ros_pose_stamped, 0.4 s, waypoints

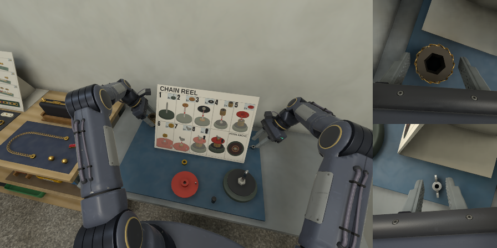R 597 -147 68, -21 45 -87, 91 42 0, 34. L 607 376 55, 17 -47 -87, -94 -34 0, 76. Base. Camera 50 24 727, 63 19 -75, 29 -96 0
right_pose: {position: {x: 0.5974, y: -0.1469, z: 0.0679}, orientation: {x: -0.520, y: -0.814, z: -0.138, w: 0.217}}
right_gripper: {position: 0.0336}
left_pose: {position: {x: 0.6066, y: 0.3758, z: 0.0553}, orientation: {x: 0.789, y: -0.556, z: 0.212, w: 0.149}}
left_gripper: {position: 0.0763}
base: {forward: 0.0000, left: 0.0000, turn_left: 0.000}

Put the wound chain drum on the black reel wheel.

left_pose: {position: {x: 0.6068, y: 0.3762, z: 0.0558}, orientation: {x: 0.789, y: -0.556, z: 0.212, w: 0.150}}
left_gripper: {position: 0.0363}
